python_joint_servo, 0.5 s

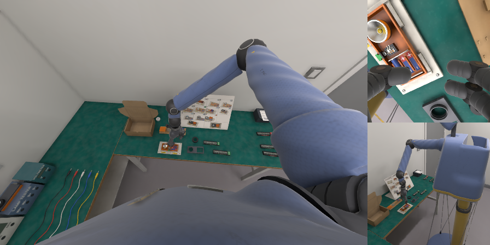R joints 86 13 -128 107 -53 -12 -137, 563 12 62, -4 1 -100, 73 -68 -4, 45, tips 0 -35 160, 15 33 160, -15 33 160. Torso joints 889. Base. Head -5 55. Camera 130 -9 933, 57 -5 -82, -9 -100 0
arm.servo_j([1.501, 0.229, -2.228, 1.867, -0.923, -0.212, -2.388])
arm.gripper.move(0.045)
arm.move_thumb(0.000, -0.035, 0.160)
arm.move_index(0.015, 0.033, 0.160)
arm.move_middle(-0.015, 0.033, 0.160)
torso.move(0.889)
base.move(0.000, 0.000, 0.000)
head.move(-0.087, 0.960)

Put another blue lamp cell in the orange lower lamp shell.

arm.servo_j([1.419, 0.327, -2.088, 1.744, -1.025, -0.226, -1.780])
arm.move_thumb(0.000, -0.035, 0.159)
torso.move(0.890)
